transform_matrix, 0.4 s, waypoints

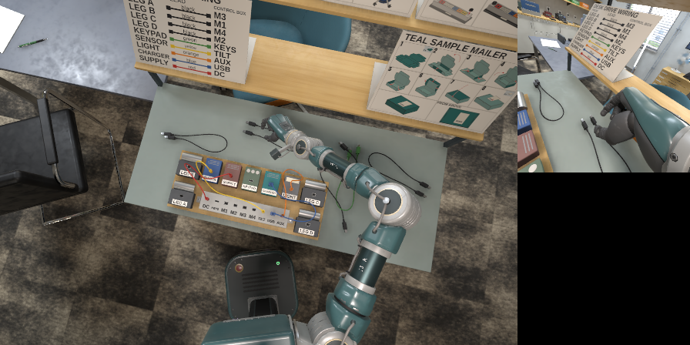R 665 -96 1036, 8 41 -91, 95 23 19, 11, tips 15 29 125, 15 65 126, 6 43 74, -10 40 66, -21 39 59. Base. Camera 338 -41 2155, 16 -1 -99, -12 -99 -1
matrix: -0.284 0.955 0.085 0.665 0.883 0.227 0.411 -0.096 0.373 0.192 -0.908 1.036; gripper: 0.011; thumb: 0.015 0.029 0.125; index: 0.015 0.065 0.126; middle: 0.006 0.043 0.074; ring: -0.010 0.040 0.066; little: -0.021 0.039 0.059
base: 0.000 0.000 0.000

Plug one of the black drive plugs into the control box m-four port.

matrix: 0.156 0.958 0.240 0.692 0.778 -0.269 0.567 -0.076 0.608 0.098 -0.788 0.999; index: 0.015 0.066 0.126
